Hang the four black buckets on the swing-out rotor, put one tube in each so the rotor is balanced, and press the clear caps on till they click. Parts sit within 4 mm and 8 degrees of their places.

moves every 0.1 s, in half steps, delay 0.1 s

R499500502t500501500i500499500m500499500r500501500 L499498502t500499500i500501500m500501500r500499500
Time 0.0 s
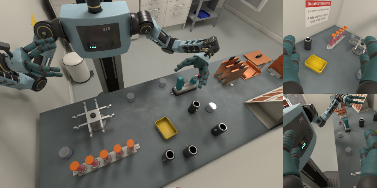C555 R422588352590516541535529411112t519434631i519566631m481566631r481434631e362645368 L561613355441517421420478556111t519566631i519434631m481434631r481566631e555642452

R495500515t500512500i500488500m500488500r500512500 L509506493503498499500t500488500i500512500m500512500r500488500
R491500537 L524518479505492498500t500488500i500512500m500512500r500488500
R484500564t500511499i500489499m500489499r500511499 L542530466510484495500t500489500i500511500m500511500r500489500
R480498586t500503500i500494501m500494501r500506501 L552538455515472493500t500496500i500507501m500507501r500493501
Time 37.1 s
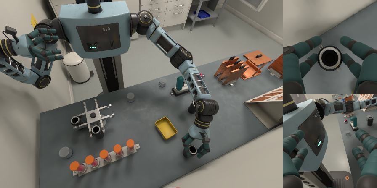C555 R417588371590516541535529411085t519449631i519551631m481551631r481449631e361650378 L567662284488576436402500519024t519522629i519482629m481472631r481529631e559621395

Lt500499500i500502499
L499494502
L497476501
L492452504i500499500
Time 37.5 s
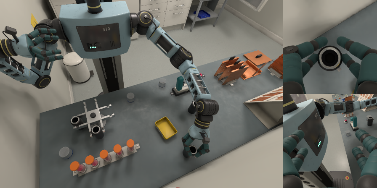C555 R417588371590516541535529411085t519449631i519551631m481551631r481449631e361650378 L567662284488576436402500519013t519519628i519489626m481472631r481529631e559621395

L471424509
L445410519500502500500
L416410528e517490519
L395422533500504500500
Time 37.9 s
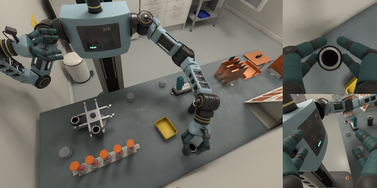C555 R418588371590516541535529411085t519449631i519551631m481551631r481449631e361650378 L562651285488576436402501519014t519519628i519488626m481472631r481529631e561619396

L381438537
L372450538499504502500
L366458542499504502500
L366464544500506500500
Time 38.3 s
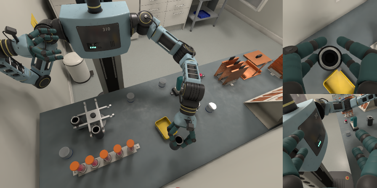C555 R417588371590516541535529411085t519449631i519551631m481551631r481449631e361650378 L541641291487576436402501521014t519519628i519488626m481472631r481529631e563618399

L366466548
L368466551
L368466555500504500500
L371466559
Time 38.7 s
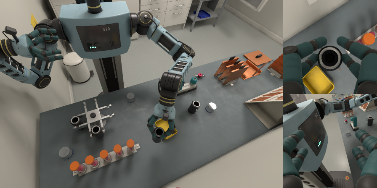C555 R417588371590516541535529411085t519449631i519551631m481551631r481449631e361650378 L522637297486576436403501523014t519519628i519488626m481472631r481529631e562619398

L374466564501504503500
L377466567501504503500
L377466571
L380466575500504500500
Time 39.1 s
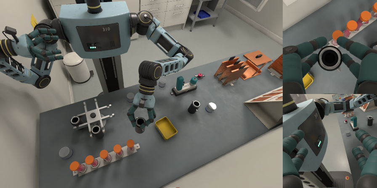C555 R417588371590516541535529411085t519449631i519551631m481551631r481449631e361650378 L502632306485575436403501524014t519519628i519488626m481472631r481529631e560619394

L383468580500506500500
L384470582e449504452
L385478585
L388490583502504501500
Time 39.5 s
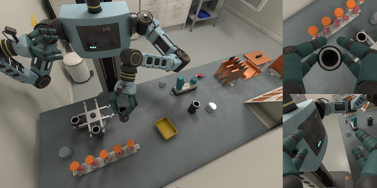C555 R417588371590516541535529411085t519449631i519551631m481551631r481449631e361650378 L481627320483575436404501527014t519519628i519488626m481472631r481529631e551619385

L396516578502504501500
L410540568502504501500
L436558550
L461562533
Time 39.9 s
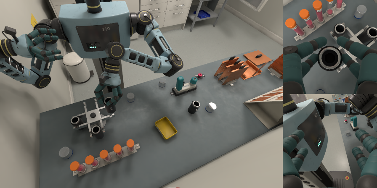C555 R417588371590515541535529411085t519449631i519551631m481551631r481449631e361650378 L467630329482576437404501528014t519519628i519488626m481472631r481529631e544621381

L481546519
hold
L498508506500502500500
L501502504
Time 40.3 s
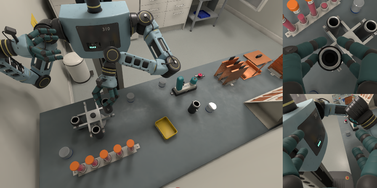C555 R417588371590516541535529411085t519449631i519551631m481551631r481449631e361650378 L463637332482576437404501529014t519519628i519488626m481472631r481529631e542625381

hold
hold
hold
hold
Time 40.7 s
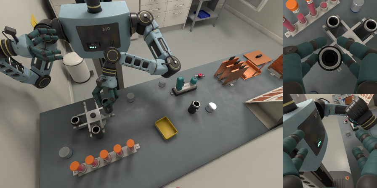C555 R417588371590515541535529411085t519449631i519551631m481551631r481449631e361650378 L463638332482576437404501529014t519519628i519488626m481472631r481529631e542625381

hold
hold
hold
hold
hold
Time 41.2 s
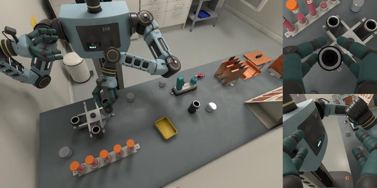C555 R417588371590515541535529411085t519449631i519551631m481551631r481449631e361650378 L463638332482576437404501529014t519519628i519488626m481472631r481529631e542625381

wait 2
L502500505
L504504506499500502500
L504518506
L505532504
L503550503
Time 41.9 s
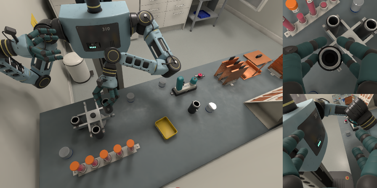C555 R417588371590515541535529411085t519449631i519551631m481551631r481449631e361650378 L463639333481575437404500529014t519519628i519488626m481472631r481529631e543626383

L503562503
L503566503
L502564505
L501554504
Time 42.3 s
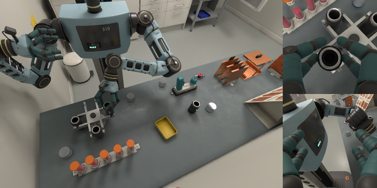C555 R417588371590516541535529411085t519449631i519551631m481551631r481449631e361650378 L464649332481575437404500529014t519519628i519488626m481472631r481529631e545630386

L501544504
L501528503
hold
hold
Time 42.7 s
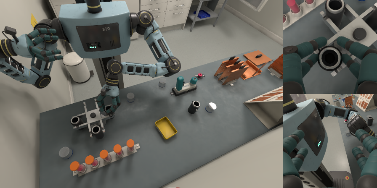C555 R417588371590516541535529411085t519449631i519551631m481551631r481449631e361650378 L464656333481575437404500529014t519519628i519488626m481472631r481529631e546632388

hold
hold
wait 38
L501500503t500501501i500499501m500517496r500483496
Lt500510502i500488504m500506499r500494499
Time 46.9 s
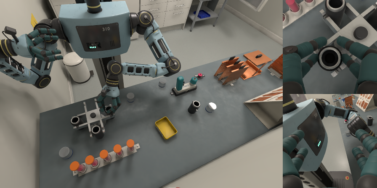C555 R417588371590515541535529411085t519449631i519551631m481551631r481449631e361650378 L464656333481575437404500529015t519519628i519488626m481472631r481529631e546632388

Lt500524503i500472505m500488501r500511501
L501500503t500529502i500465503m500479500r500521500
Li500472501m500477500r500522500
L501496503m500486499r500514499
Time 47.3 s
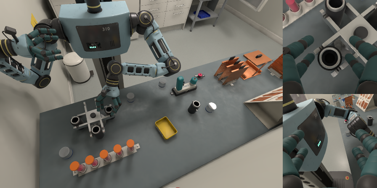C555 R417588371590516541535529411085t519449631i519551631m481551631r481449631e361650378 L464657333481575437404500529074t519547632i519456631m481455631r481545632e546632388

L501474503
L501444503m500499500r500501500e491488482
L501410503500496500500
L501384503500490500500
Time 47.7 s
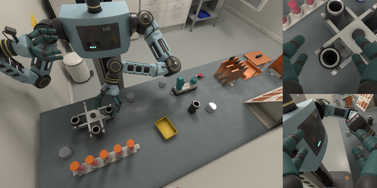C555 R417588371590516541535529411085t519449631i519551631m481551631r481449631e361650378 L464650333481576437404500529084t519550631i519450631m481449631r481551631e545630386

L508368501500484500500e479426444
L521364501500480500500e496394446
L542374500500478500500e517384464
L568392499500478500500e541394491
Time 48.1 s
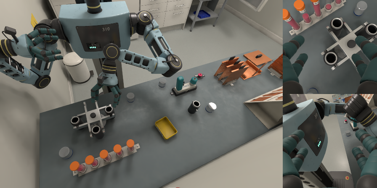C555 R417588371590515541535529411085t519449631i519551631m481551631r481449631e361650378 L466632332486576436402500521084t519550631i519450631m481449631r481550631e543621380

L596422498500478500500
L618452495500478500500
L631484495500478500500
L637508495501478498500
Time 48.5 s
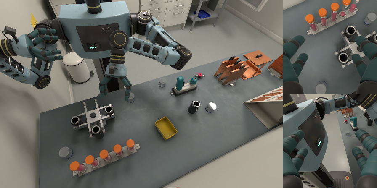C555 R417588371590515541535529411085t519449631i519551631m481551631r481449631e361650378 L483620331495575435400500508084t519550631i519450631m481449631r481550631e555608384

L639524496501478498500
L639530496501476498500
L640534500500476500500
L638534504498476499500
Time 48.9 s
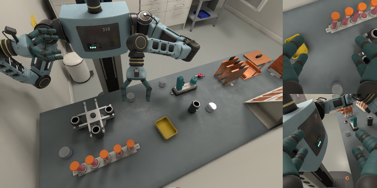C555 R417588371590515541535529411085t519449631i519551631m481551631r481449631e361650378 L506624331503576435400500496084t519550631i519450631m481449631r481550631e567609401

L639536509499476497500e550494617
L638536512499476497500
L638536517501476498500
L638536519501478498500
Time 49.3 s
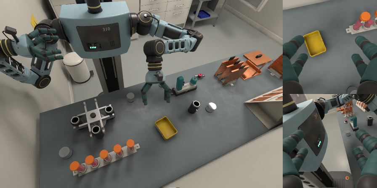C555 R417588371590516541535529411085t519449631i519551631m481551631r481449631e361650378 L525629332510575435401500484084t519550631i519450631m481449631r481550631e573608415

L638534523500478500500
L637534527500478500500
L635534533500476500500
L633534536501476498500
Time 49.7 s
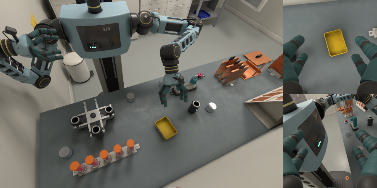C555 R417588371590516541535529411085t519449631i519551631m481551631r481449631e361650378 L550636336519576437404499471084t519550631i519450631m481449631r481550631e576599438

L633536538501476498500
L633538538499478497500
L631542538499478497500
L625546538500478500500
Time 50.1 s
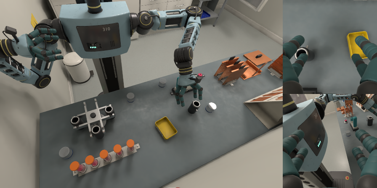C555 R417588371590516541535529411085t519449631i519551631m481551631r481449631e361650378 L571642342527575440409500459084t519550631i519450631m481449631r481550631e575591449

L603548532500482500500
L576548525500488500500
L545534516
hold
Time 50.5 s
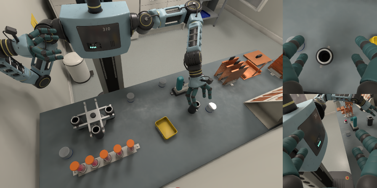C555 R418588371590516541535529411085t519449631i519551631m481551631r481449631e361650378 L585649346531576442412500453084t519550631i519450631m481449631r481550631e574588452

L507506505501498498500
hold
hold
hold
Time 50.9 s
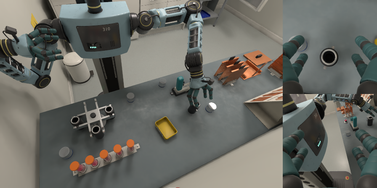C555 R417588371590516541535529411085t519449631i519551631m481551631r481449631e361650378 L587651347532575443412500452084t519550631i519450631m481449631r481550631e574588452

L500520500t500495500i500506500m500506500r500495500
L500544500t500489500i500512500m500512500r500489500
L503562499t500489500i500512500m500512500r500489500
L503564499500502500500t500499500i500502500m500501500r500499500
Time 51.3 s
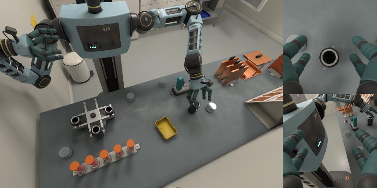C555 R417588371590516541535529411085t519449631i519551631m481551631r481449631e361650378 L587656346532576443412500452066t519541631i519458631m481458631r481542631e574590450

L500546500t500495500i500508500m500508500r500493500
Lt500496500i500504500m500504500r500496500
hold
Lt500497499i500506499m500505499r500495499
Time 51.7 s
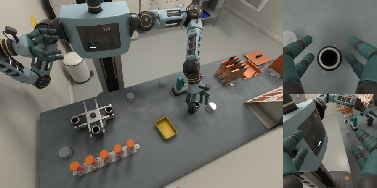C555 R418588371590516541535529411085t519449631i519551631m481551631r481449631e361650378 L587662346531576443412500452058t519537631i519463631m481463631r481538631e575592449

L499500502t500499500i500501500m500501500r500499500
Li500499500
Lt500494500i500506500m500506500r500494500
Lt500488500i500512500m500512500r500488500
L501500503t500488500i500512500m500512500r500488500
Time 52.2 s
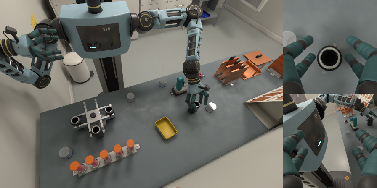C555 R418588371590516541535529411085t519449631i519551631m481551631r481449631e361650378 L587662346531576443412500452049t519533631i519467631m481467631r481534631e575592449

Lt500496500i500503500m500504500r500495500
Lt500500499i500502499m500505498r500495498
Lt500497498i500508497m500512496r500488496
Lt500491497i500516495m500520494r500480494
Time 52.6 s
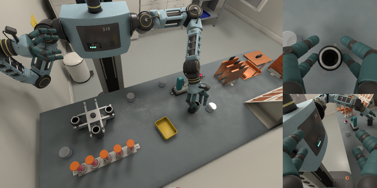C555 R417588371590516541535529411085t519449631i519551631m481551631r481449631e361650378 L588662346531576443412500452032t519525630i519476630m481471631r481530631e575592449

hold
Li500508497
Lt500499500i500503499
L497496501
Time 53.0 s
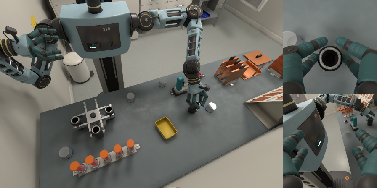C555 R418588371590516541535529411085t519449631i519551631m481551631r481449631e361650378 L588662346531576443412500452011t519517628i519489626m481472631r481529631e575592449

L496476501
L491452501500502500500
L469422498498508499500i500499500
L443406495500518500500
L410408490500524500500
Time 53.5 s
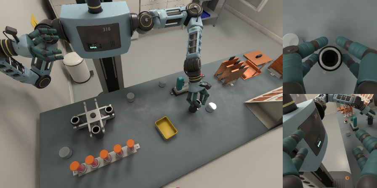C555 R418588371590516541535529411085t519449631i519551631m481551631r481449631e361650378 L587657346531576442412500453011t519517628i519489626m481472631r481529631e574590450

L390418487500530500500
L374434485500532500500
L366446484499532502500
L362454483499532502500
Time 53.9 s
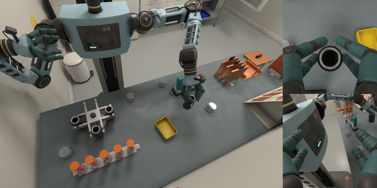C555 R418588371590516541535529411085t519449631i519551631m481551631r481449631e361650378 L568643343521575438405501468012t519517628i519489626m481472631r481529631e574589450

L359458484499532502500
L357460484500534500500
L359460486500534500500
L358460488500532500500e507558413
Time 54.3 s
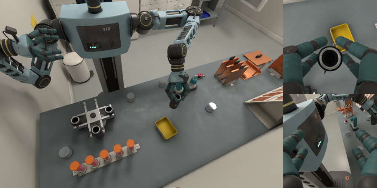C555 R417588371590516541535529411085t519449631i519551631m481551631r481449631e361650378 L549637340511576435401500483012t519517628i519489626m481472631r481529631e576593445

L358460493500532500500e502554405
L358460494500532500500
L359460497500532500500
L358460499499532502500
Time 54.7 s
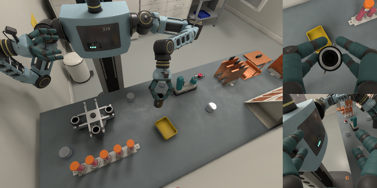C555 R417588371590516541535529411085t519449631i519551631m481551631r481449631e361650378 L526631338500576435400501501012t519517628i519489626m481472631r481529631e576602430

L359460503499532502500
L358460507499534502500
L359460510500534500500
L358460512498532499500
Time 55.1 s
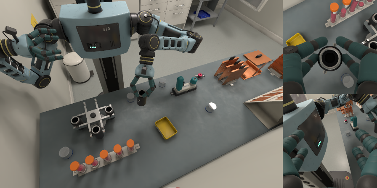C555 R417588371590516541535529411085t519449631i519551631m481551631r481449631e361650378 L501624338487576436402500521012t519517628i519489626m481472631r481529631e569610405

L359462514498532499500
L361462517500532500500
L361462521500532500500
L360462523499532502500
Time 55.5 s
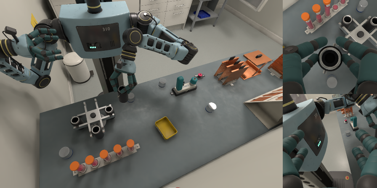C555 R417588371590516541535529411085t519449631i519551631m481551631r481449631e361650378 L481619339477576438406501535012t519517628i519489626m481472631r481529631e560610390

L360464523499532502500
L360476523499532502500
L362490524499534502500
L373520523499532502500
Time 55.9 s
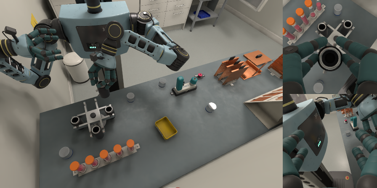C555 R417588371590516541535529411085t519449631i519551631m481551631r481449631e361650378 L455614342466576444415501553012t519517628i519489626m481472631r481529631e541605373

L389550520499532502500
L416584517499532502500
L441606511499530502500
L468608508499524502500
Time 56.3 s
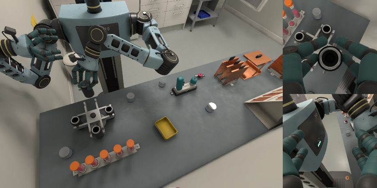C555 R417588371590515541535529411085t519449631i519551631m481551631r481449631e361650378 L439620344458576450424501565012t519517628i519489626m481472631r481529631e533607370

L487592506499516502500
L498562506
hold
L502512505500502500500
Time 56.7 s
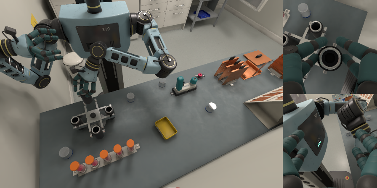C555 R417588371590516541535529411085t519449631i519551631m481551631r481449631e361650378 L434635345452575454431501573012t519517628i519489626m481472631r481529631e534615372

hold
hold
hold
hold
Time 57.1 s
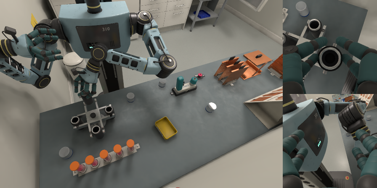C555 R417588371590515541535529411085t519449631i519551631m481551631r481449631e361650378 L434637345452575455432501573012t519517628i519489626m481472631r481529631e534616373

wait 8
L502500501500502500500
L504506499
L504518499502502501500
L504532501
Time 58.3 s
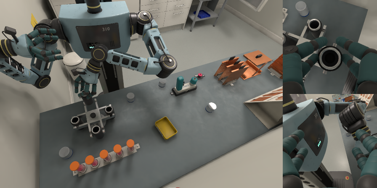C555 R417588371590515541535529411085t519449631i519551631m481551631r481449631e361650378 L434638345452575455433501574012t519517628i519489626m481472631r481529631e534616373

L503550503
L501564503
L501570503
L503570503
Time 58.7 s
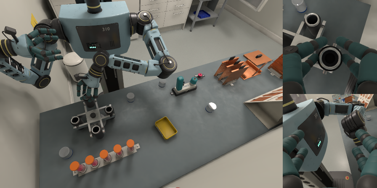C555 R417588371590515541535529411085t519449631i519551631m481551631r481449631e361650378 L434646345451576456433500574012t519517628i519489626m481472631r481529631e536619375

L502560505
L502548505
L502530505
hold
